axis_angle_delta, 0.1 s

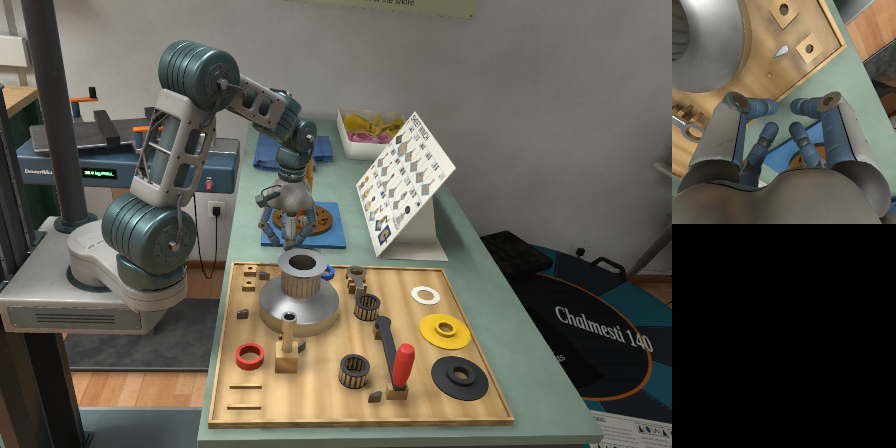R 410 148 921, -1 -1 -100, -9 100 -1, 29, tips 0 -24 157, 25 0 157, 0 24 157, -24 0 158. Base. Camera 374 -851 1550, 13 86 -50, 99 -9 10

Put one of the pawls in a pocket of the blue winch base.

position: -3.3 -3.7 -0.3; rotation: 0.04 -0.12 -0.99 5.5; gripper: 3.0; thumb: 0.0 -0.1 0.0; index: 0.1 0.0 0.0; middle: 0.0 0.0 0.1; ring: -0.1 0.0 0.0
base: 0.0 0.0 0.0
